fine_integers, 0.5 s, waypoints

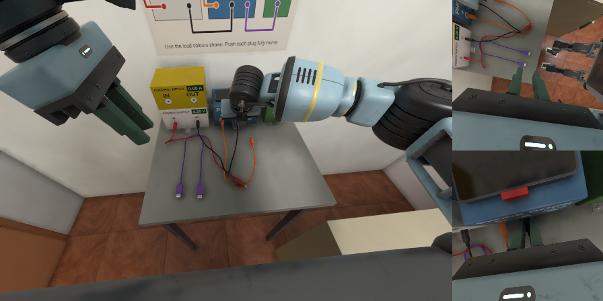R 644 -83 41, 47 0 -88, 1 -100 1, 11. L 398 107 253, 1 -30 -95, -100 -2 0, 21. Base. Head -5 52. Camera 210 -7 426, 62 -5 -79, -9 -100 0
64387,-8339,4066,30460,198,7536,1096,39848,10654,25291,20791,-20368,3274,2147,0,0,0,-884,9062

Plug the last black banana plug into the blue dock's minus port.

66427,-8341,3835,30347,224,8163,10,40094,10703,25193,20795,-20328,3257,2147,-24,-2,-1,-883,9060
